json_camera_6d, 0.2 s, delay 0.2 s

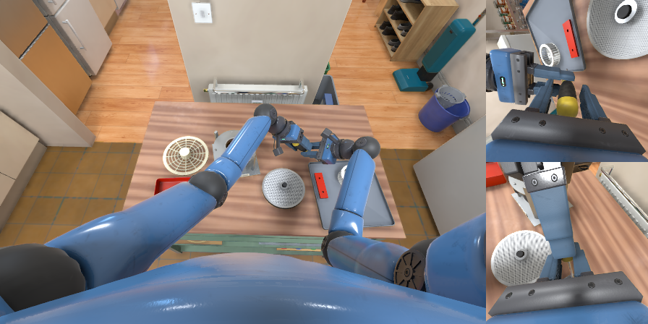R 247 -45 857, -60 -2 80, 34 -91 23, 24. L 226 -59 839, 69 41 60, -64 -5 77, 52. Base. Head -1 61. Camera 873, 0 -49 -87
{"right": {"position": [0.247, -0.045, 0.857], "rotation": [-0.729, -0.407, -0.550, 0.336, -0.913, 0.231], "gripper": 0.024}, "left": {"position": [0.226, -0.059, 0.839], "rotation": [-0.343, 0.911, -0.231, -0.638, -0.045, 0.769], "gripper": 0.052}, "base": [0.000, 0.000, 0.000], "head": [-0.019, 1.061]}

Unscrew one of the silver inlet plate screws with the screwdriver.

{"right": {"position": [0.247, -0.045, 0.856], "rotation": [-0.729, -0.407, -0.550, 0.336, -0.913, 0.231], "gripper": 0.000}, "left": {"position": [0.225, -0.058, 0.839], "rotation": [-0.343, 0.912, -0.226, -0.638, -0.049, 0.769], "gripper": 0.012}, "base": [0.000, 0.000, 0.000], "head": [-0.018, 1.060]}
